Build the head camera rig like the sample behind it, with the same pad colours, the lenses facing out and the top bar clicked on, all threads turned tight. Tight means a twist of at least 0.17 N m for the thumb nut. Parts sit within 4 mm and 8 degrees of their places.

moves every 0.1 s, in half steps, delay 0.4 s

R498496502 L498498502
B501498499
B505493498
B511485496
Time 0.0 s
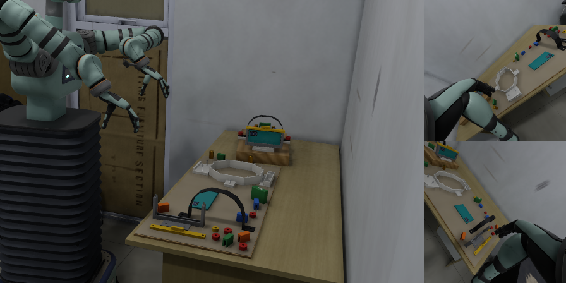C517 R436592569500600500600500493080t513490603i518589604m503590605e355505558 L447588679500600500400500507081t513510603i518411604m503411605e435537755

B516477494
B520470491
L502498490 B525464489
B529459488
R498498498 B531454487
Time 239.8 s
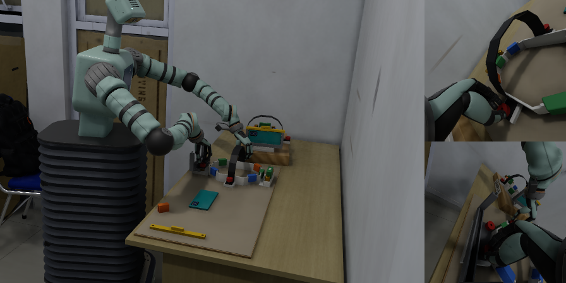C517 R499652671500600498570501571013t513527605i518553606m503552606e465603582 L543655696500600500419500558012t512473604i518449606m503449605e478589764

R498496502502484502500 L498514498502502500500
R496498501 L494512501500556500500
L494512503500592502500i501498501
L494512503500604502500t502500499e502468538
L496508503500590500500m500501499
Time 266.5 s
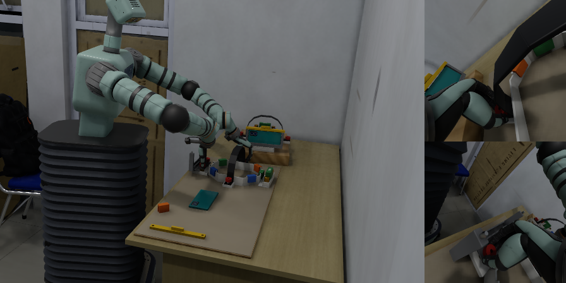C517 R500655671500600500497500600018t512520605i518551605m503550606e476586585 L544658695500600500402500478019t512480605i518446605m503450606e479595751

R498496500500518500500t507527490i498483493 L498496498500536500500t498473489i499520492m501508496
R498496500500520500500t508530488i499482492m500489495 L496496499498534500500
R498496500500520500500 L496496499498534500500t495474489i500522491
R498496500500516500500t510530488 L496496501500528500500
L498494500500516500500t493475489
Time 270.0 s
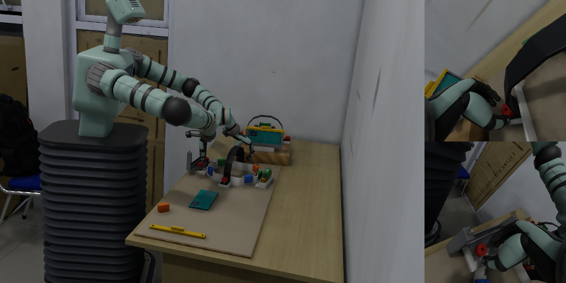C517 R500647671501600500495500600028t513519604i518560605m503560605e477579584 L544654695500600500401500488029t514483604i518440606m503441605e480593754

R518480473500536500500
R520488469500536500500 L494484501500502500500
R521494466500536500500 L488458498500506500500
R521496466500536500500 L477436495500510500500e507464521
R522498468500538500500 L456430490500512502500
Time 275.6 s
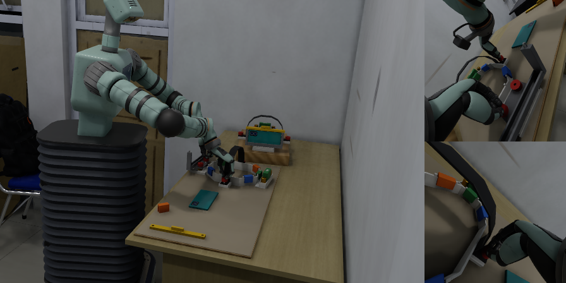C517 R522655640500600500588500452002t513534603i517547604m504550604e474590585 L503652685501600500423501564003t513466603i517452604m503450604e461613770

R498498500498398500500t500505499i500496499m500499499 L501496504500564500500t500503501e522490470
R498500500500400500500i500495499m500498499 L500486502500516498500t500504502i500497502m500497502
R496504501500436500500 L500486500502458498500t500504501
R496510501500484498500 L496490501502414500500t499507502i500496501m500497501
R496510501502540500500 L494496501500396500500e474516528
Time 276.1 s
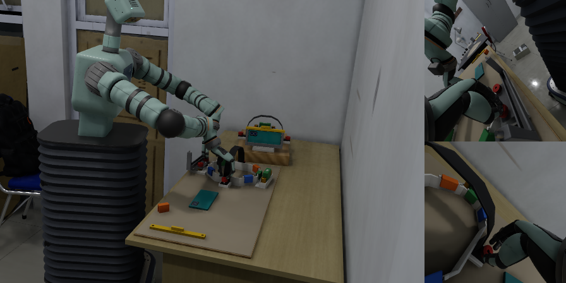C517 R522654640500600500590500456019t513523605i517556606m504554606e473590584 L503652686500600500512500599000t513464601i517454603m504453603e470600770

R498510500502586502500e522538555 L496502501500394500500
R500510500500604500500m500498499e529540574 L502502498500392498500
R500508500500600500500e527534575 L504500497500390498500
R498498500500562500500t502499501m500497499 L504500497500390498500
R496488501500516500500 L504502497500398498500
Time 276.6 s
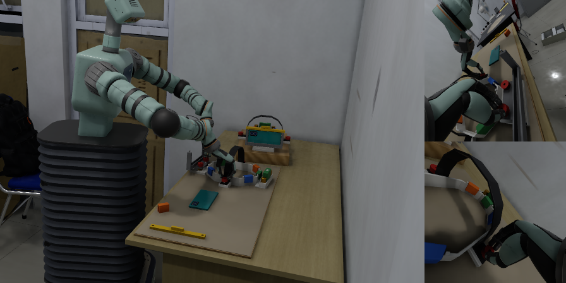C517 R522655640500600500598500480012t512528604i518552605m503553606e470588577 L502651686499600501460499591010t513472604i517449605m503449605e468599775

R496488501500462500500 L500508498502436498500
R496492501500418498500m500496499 L496514499502484498500
R496496501500398498500m500499500e470470432 L494514501502542500500
R498502500500400500500m500501500 L494514503502586502500m500498501
R500510500500436500500 L497514505502606502500m500498502
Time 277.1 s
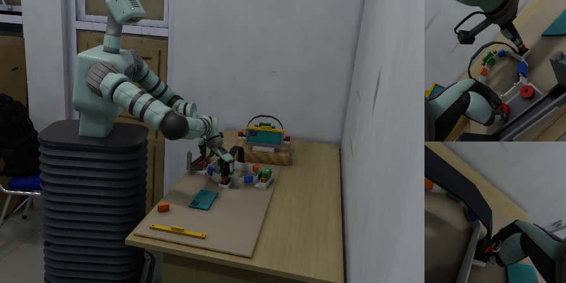C517 R523654640499600500576501435012t513527605i518551605m503552605e475593589 L504652685499600499402500520011t512473604i517449605m504450605e461616764

R500516500500484500500 L497514507502610502500t501502501
R500512500502542502500t499500500 L497514507502610502500m500497503e534430523
R500512500502586502500m500502501 L501514508502608502500m500496503e534446499
R500512500500604502500m500503502 L503514508500608502500t502504501e531470477
R500510500500600502500t500501499i500501501 L503510506500600502500i501501501m500495504e525492462
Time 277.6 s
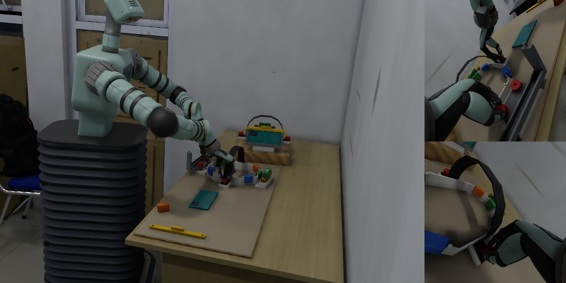C517 R522655640501600499600499502011t513527605i517551605m503550604e468588575 L503652685501600500430500571009t512471604i517448605m503450603e464607772

R498498500500562500500 L503498504500564502500e516498471
R498488500498516500500i500502501m500504503 L502486502500516502500t501505501m500494504
R498488500500460500500m500504502 L500488500500458500500t500502501
R496492499500416500500m500502501 L496494499502414498500t500499500m500498501
R492496499500398500500i500500499m500499499e471464429 L491496497502398500500i499500499m500502498e480508527
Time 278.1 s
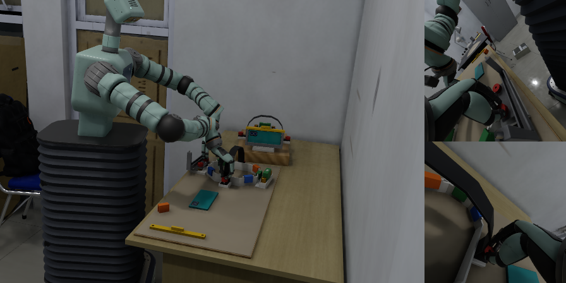C517 R523655640500600500578500437011t513526605i518550605m504549604e473596588 L503652686501600500511500599009t513471604i518448605m504450604e473594771

R494500499500402500500m500498499e475460439 L493498497500394500500t499498499m500503498
R498508498500438500500i500499500 L502500498498392498500
R500516498502484500500 L506500497498390498500
R500514500502540502500 L504500499500390498500
R498512500502586502500t500500501 L502502500502398498500
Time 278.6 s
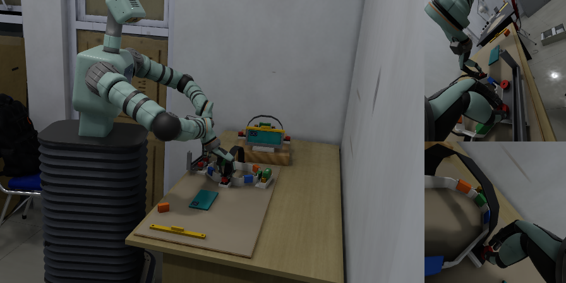C517 R522654640500600499599500484012t513528604i518552605m504553606e470592579 L502651686499600501460498592013t513474605i518449605m504447606e471593775

R496512501500604500500e525548575 L502510502502436498500
R496510503500600500500m500502502e526538577 L502516502502484498500
R498498502500562500500 L500516502504540499500
R498488502500516502500t500499500 L498514502504586501500m500499501
R498490500500462500500 L497514505503606504500i501497501
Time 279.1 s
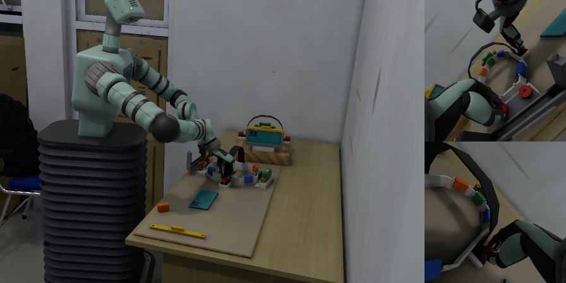C517 R523655640501600500592500461010t513528604i518551606m504550604e469594580 L503652685500600499402500520012t512473604i517449605m504448605e466610765

R498496500500418500500 L495514507503608504500i501496502m500498502
R498498498500402500500m500499500 L497514507502604502500m500497502
R498500498500404500500e474460437 L499514506502600502500t501500501i501495502
R498506498500436500500m500499499 L503514508502600500500
R500512500 L505514507502600500500i500492503m500497503
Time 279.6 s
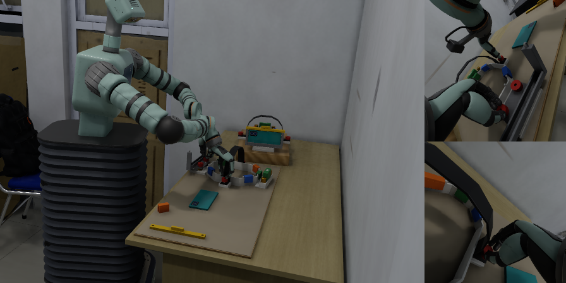C517 R522654640500600500585500448012t513527605i518551606m504552606e472597587 L503652685500600499430500572010t512473604i518451604m504450604e468602772

R500514502502526500500 L505504505500572500500i500492503
R500512502502574502500 L503490504i500491503m499496503
R498512500502598502500i500502500e522548567 L502488502502478500500
R498512500500600502500m500502502e526542577 L502492500502432500500i500499499m500499500
R496504503500576500500 L498498498500410500500i500504499m500502499e490488528
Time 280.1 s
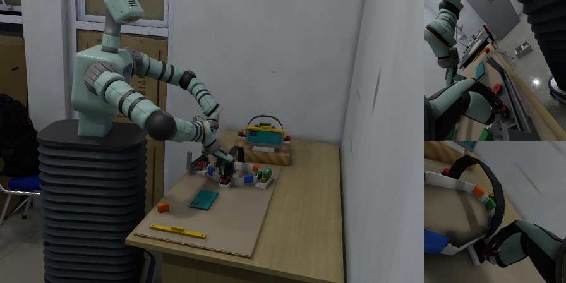C517 R522655640501600499600499499011t513527604i518550605m504551604e467590575 L502652686500600500515500599009t513472605i518451605m504450605e475588771

R496494503500536500500i500503501 L497498496500408500500m500502498e477534520
R496488501500498500500t501500500m500502502 L499498496500404500500i500503499
R498490500500450500500i501500500 L499500496500396498500
R496496499500412500500i500499500m500499500 L502498498499392496500
R496498499500396500500 L502498498501390496500
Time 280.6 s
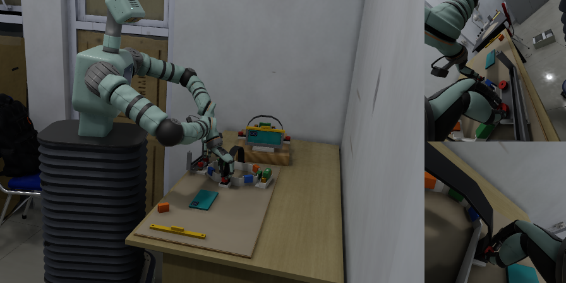C517 R523655640500600500573500431011t512527604i518551605m504551605e472599589 L503651686500600501471499596013t513473605i518446606m503447606e475585774

R496502499500406500500m500499499 L502500498502404498500
R498510498500446500500e487480470 L502500500502446498500
R500514500502496500500e500502500 L500500502502482498500
R498512502502552500500e509530533
R498510502502592502500m500502502e517548562
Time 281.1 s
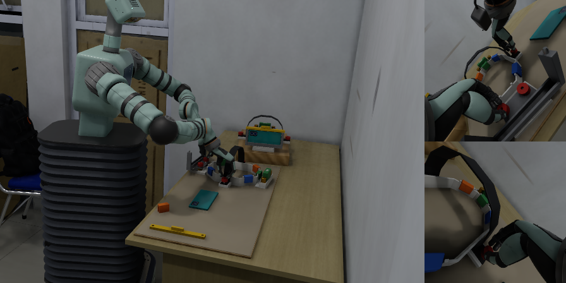C517 R522654640500600499599500487012t513527604i518552606m504552606e468595579 L503651685500600500405500530012t513473605i518449605m503448605e469603769

R498510502500606502500e522552580
R498506502500594500500m500502503e521542576
R498496502500552500500m500503503
R496488503500504500500
R496490501500452500500 L498496500
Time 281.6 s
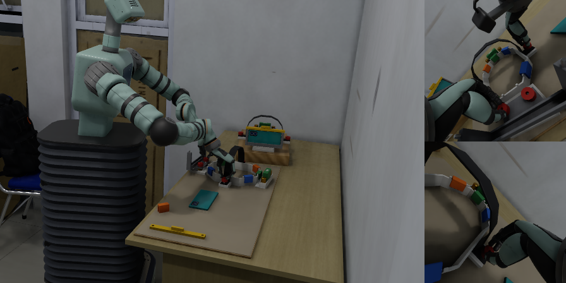C517 R523655640500600500590500457011t512527604i518551605m504550604e468597581 L503651685501600500401501515012t513473605i518449605m503448605e468608763

R496494499500412500500m500501500
R494498499500396500500m500499499e475458427
R496498499500406500500
R498496500502446500500
hold
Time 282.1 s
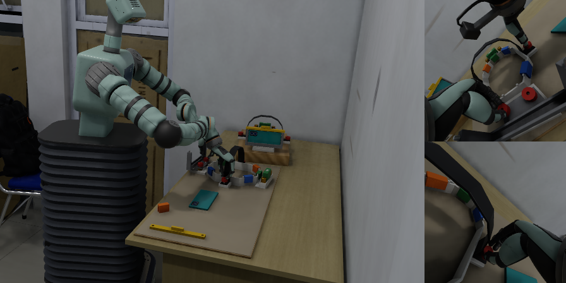C517 R523654640500600500582500443012t513527604i518551606m504553606e470600587 L503652686500600500401500515012t513473605i518449605m503448605e468608763

hold
R498498502500500500500
R498500500 L498500500
R498510500 L498510500
R498516500500514500500 L498514500500512502500
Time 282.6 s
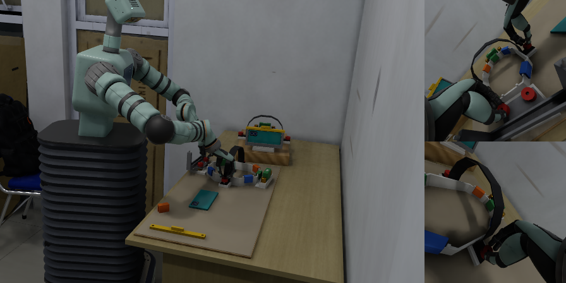C517 R522654640500600500600500502012t513527604i518551606m504552606e465593574 L503652685500600500401500515012t513473605i518449605m503448605e468608763

R498514500500554500500 L496514501501554504500t500500499
R498512500502590502500e519548562 L496514503500592502500
R498512502502604502500e522550578 L497514505498606502500m501499502
R498508502500594502500t499500500 L497514505501606504500
R498500502500554500500 L497514505500598502500i500500501m501499503e531420507
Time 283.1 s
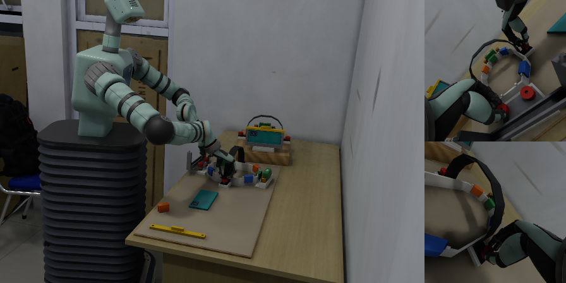C517 R522655640501600500600499493011t513527604i518551606m504551604e466594575 L503652685500600501403500524011t513472605i518448605m503449604e468608764

R496490503500516500500m500501502 L497514505500590502500m500498503e534424487
R496488501500476500500 L499514506502586502500i500499501m500497504e525464476
R498492500500438500500 L501514506502586500500m500496504e510514472
R498498500500416500500m500499500 L499508506500576500500i500498501m500495504e506530473
R500500500500402500500m500499499 L499496506498542502500m500494504e504512483
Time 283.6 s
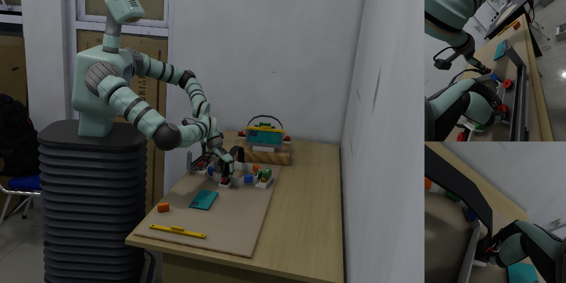C517 R523655640500600500572500430012t512527604i518551606m504552604e470604591 L503652685500600500456500590011t512473604i518449605m504450603e474588774

R500502500500412500500 L499488504500498502500m500494503
R496506501500452500500 L498490502502452500500
R496512501500488500500 L496496501502422500500i500501499m500499499
R496512501502528500500m500502501 L494498499500416500500m500502498e491496520
R498512500502564502500 L495498497498418500500e471562523
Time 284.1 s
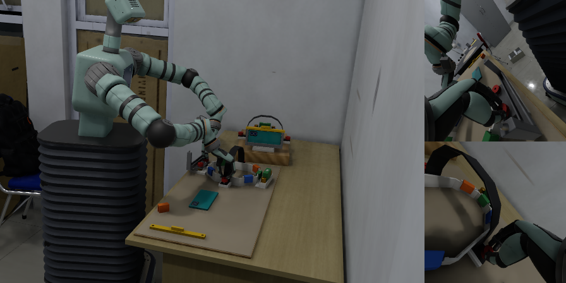C517 R522655640500600499599500489011t512527604i518551606m504551605e466597578 L503651686499600500520500598012t513473604i518448606m504449606e478585769

R498512500502584502500m500501502 L502500498500412500500m500502499e465590511
R498512500500596502500t501499501e519548576 L506502501502402498500
R498506500500588502500 L506500499502394498500
R496496501500550500500t501499501m499502503 L504500497500390498500
R496488501500498500500 L502502498499406496500
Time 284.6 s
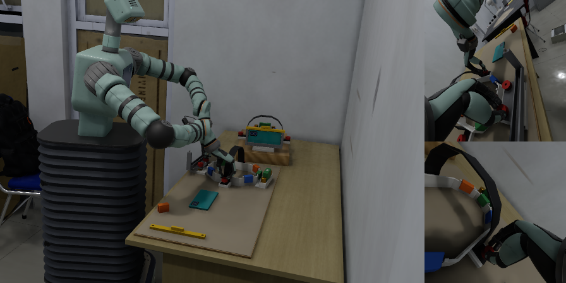C517 R523655640501600500596499471011t512528604i518552606m504551604e466598579 L502651686499600500452499588012t513473604i518449605m504448606e475585774

R496492501500446500500 L498510498501450496500
R496496501500410500500m500500499 L496514501504502499500
R496498501500396500500e478450422 L494514503502556502500m499499501
R498502500500410500500m501499499 L494514503502594502500m499498502
R500512500502450500500 L495514505502608502500
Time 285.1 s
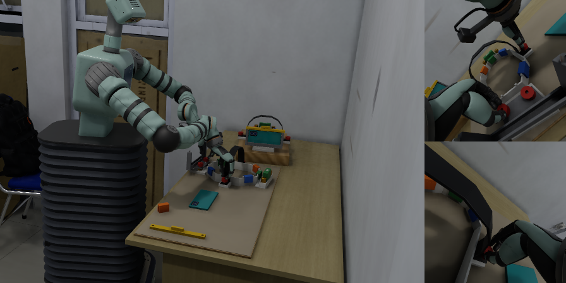C517 R523654640500600500578500438012t513527605i518552606m503552607e469605590 L504652685500600499402500518011t513473604i518449605m504449605e470604765

R500516500502498500500 L497514507500606502500t500501501e522422527
R498512500502542502500 L497514507500596502500m500497503
R498512500502572502500t500501499 L499514508500588502500t500502501
R498512500502584502500e516546564 L503514508502584502500t501503502m501496504e519474479
R498512500500586502500e517542570 L505514505502584500500e503530477
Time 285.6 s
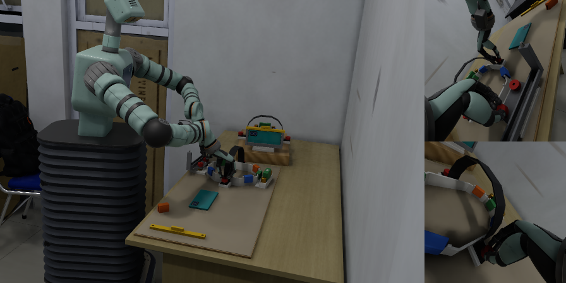C517 R522655640501600500600499501012t513527605i518552606m504551604e464596575 L503652685500600500434500575010t512471604i518449605m503450603e472595773

R498508502500574502500t499501499m499502502 L503508506500576500500
R498496502500544502500m499502503 L501496504498544502500t499504501m500494504
R498488502500504502500m499502503 L500488502500504502500
R496490501500458500500 L500490500502456500500
R494494499500428500500t500500501 L498494498502424498500t500499499
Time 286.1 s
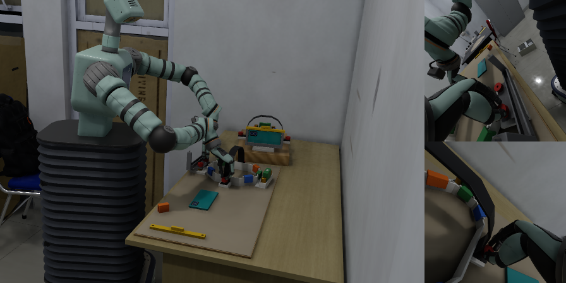C517 R522655640501600500579499439012t514527604i518552606m504550604e467605587 L503652686500600500509500600009t514471605i518449605m504451604e477583770

R494496499500416500500m501500499 L492496499500414500500m500501499e491490522
R496498499502414500500m501499499 L493498497498414500500m500503498e471556523
R498502500502428500500 L500500498500410500500e463590512
R498510500500460500500 L504502501500400498500
R500516500500506500500 L504502501500392498500m500501499
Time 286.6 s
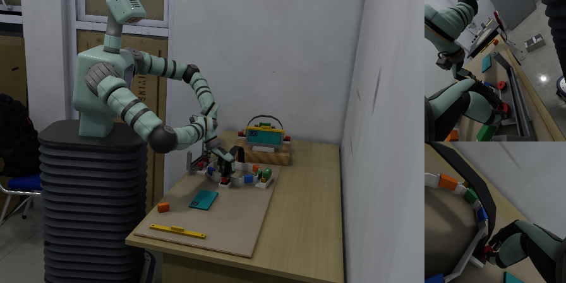C517 R522654640500600499592500461012t513527604i518552606m503552607e466604585 L503651686500600501483499598014t513474605i518449605m504445608e478580772

R498514500502558502500m500501500 L504500499502390498500
R498512498502592502500e518552566 L502504500502406498500
R498512500502606502500e519554584 L502512500502450498500
R498506500500592500500t500499500m499501502 L502516500502502498500
R498496502498550500500 L500516502502556500500
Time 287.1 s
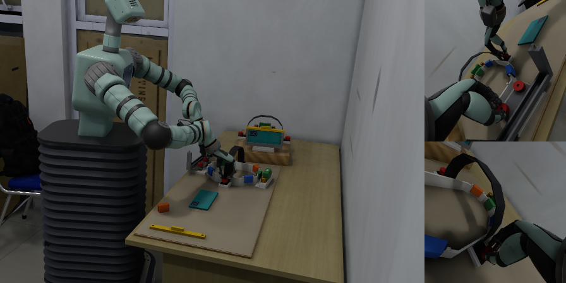C517 R523655640501600499600499491011t512527605i518552606m504550604e463598576 L503652686498600499411499546012t513473605i518449605m504448605e470598772

R498488502500500500500 L497514505504594501500i500497501
R498490500500446500500 L495516505504608501500m499497502e517426546
R498496498500412500500 L497516505502606502500i501496502
R498500498500408500500m501500500 L497514507503596504500i501495502m499497502
R498500498500414500500 L499514506502590502500i501494503m500496503
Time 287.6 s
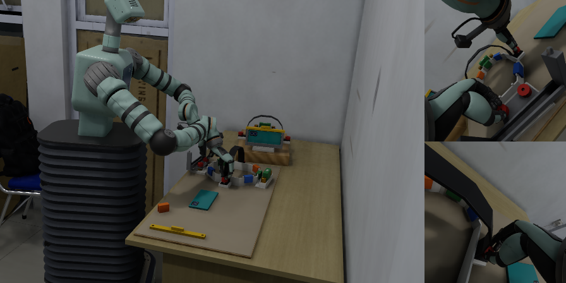C517 R522655640500600500573500431012t512527605i518552606m503552605e467609592 L503652685501600499410501543010t513473605i517451604m504451604e470603767

R500504500500444500500 L505514507502586500500i501493503e519482475
R500510500502478500500 L505514507502584500500t501499500i501492503e504534475
R500514502502512502500e503508508 L503510506500574500500i501491503m500495503e502540473
R500514502502558502500e512530541 L503498504498542500500
R500512500500590502500 L502490502500498502500i501491502m500495502
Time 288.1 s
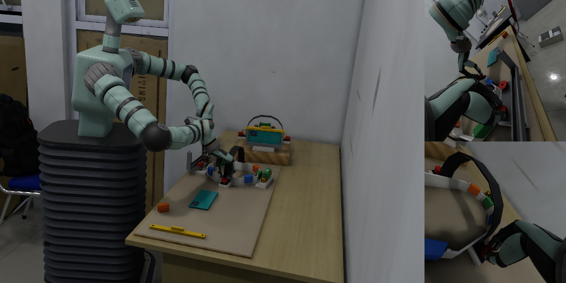C517 R522655640501600499600499498012t513527605i518552606m504552606e463600577 L502652685500600500480500598009t513473604i518452604m503450604e477581773

R498510500500596502500m499502502 L500492500502452500500t500501500i500497500
R496510501502588502500 L500494500504422499500i499503498m500500499
R496502503500556500500t501502500 L496496499500414500500i499505498m500503498e491496520
R496492503500522500500i501502500m500503503 L495498495498414500500e469562523
R496488501500486500500m500503503 L499500496500410500500i500502500e463590510
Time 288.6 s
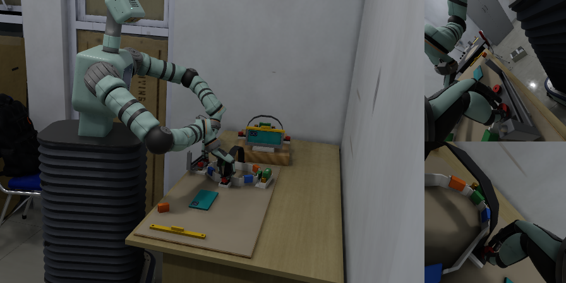C517 R523655640501600500594499466011t512526605i517550605m504550604e465604582 L503651686499600499517501598014t513472604i519444607m503447607e477584769

R496492501500440500500i500501500m500502501 L504500499502398498500
R496496499500408500500i500499500m500499499 L502500500502390498500
R495498497500396500500t500499500e486442417 L502500498502390498500
R497502496500414500500i500499500 L502500498501412496500
R498512500502456500500 L502500502501454496500
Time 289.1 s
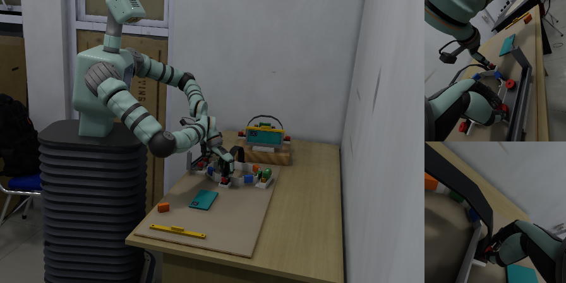C517 R523654640500600500579500439012t513528605i518552605m503553607e465610591 L503652686498600500436499577012t513473604i518448605m503448605e473590775

R500514502502508500500
R498512502502560502500 L499500504502498500500
R498512502502594502500e515556573
R498512502500606502500m501502502e516560593
R498506502500588502500t501501500e508550584 L502498500
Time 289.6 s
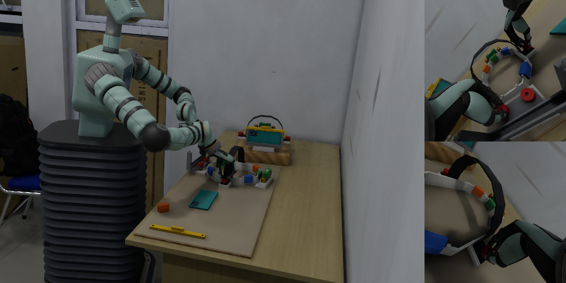C517 R522655640501600500600499500011t513527605i518551605m503550604e462600575 L503652685500600499401500515012t513473604i518449605m503448605e469606764

R496494503500546500500
R496488503500494500500i499501500
R496490501500442500500i500501500m500502502
R496496499500408500500m499500500
R496498499500396500500e486442417
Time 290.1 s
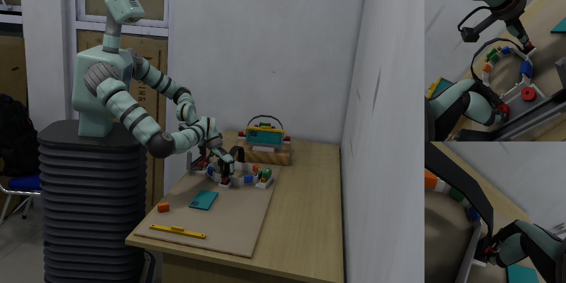C517 R523655640500600500573500432011t512527604i518551605m504551604e465611592 L503652685500600500401500515012t513473604i518449605m503448605e470606763

R496498501500414500500
R498496500502456500500
R500496500502488500500
hold
R498498500
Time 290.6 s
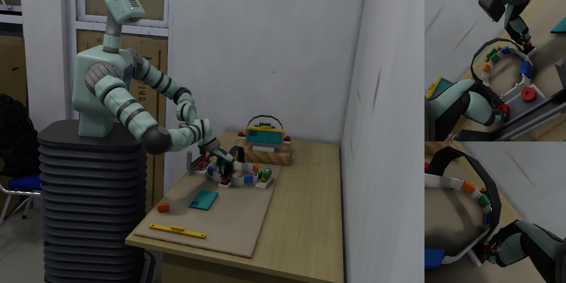C517 R522654640500600499600500491012t513528605i518552605m503552606e463603579 L503652685500600500401500515012t513473604i518449605m503448605e469606764

R498502500 L496502501
R498512500 L496510501
R498514500500520502500 L498514502500520500500
R496514501500562502500 L496514503500562502500
R498514500500594502500t499499500e515554573 L496514503501596504500
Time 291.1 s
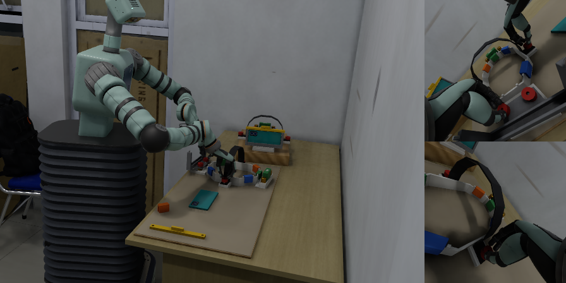C517 R522654640501600500600499502011t513528605i518552605m503552606e461600575 L503652685500600500401500515012t513473604i518449605m503448605e470606763

R498512502500606502500e514558591 L496514503501610504500m500501500
R498508502500586502500i500499500e506550582 L497514505500606502500t501500500
R496498501500544502500m501500502 L497514505500594502500m500502500e531420501
R496490501500512500500t499498500 L497514505500586502500i500499501e536424481
R498490500500476500500t500499500 L501514506502582500500t502499501e522468474
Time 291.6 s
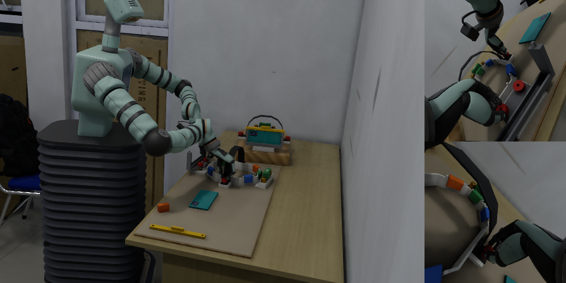C517 R523655640500600500589500454011t513528604i518552605m503551604e463607583 L503653685500600500422500562012t512473604i518449605m503447605e471599771

R498494500500440500500 L501514506502580498500t503499501e508520474
R498498500500420500500m499500499 L499508504500572500500i500498501
R498500502500406500500 L499496504500544500500
R498500502502410500500t500501500 L498488502500504500500
R496504501502448500500 L498488500502460500500i501499500m501503499
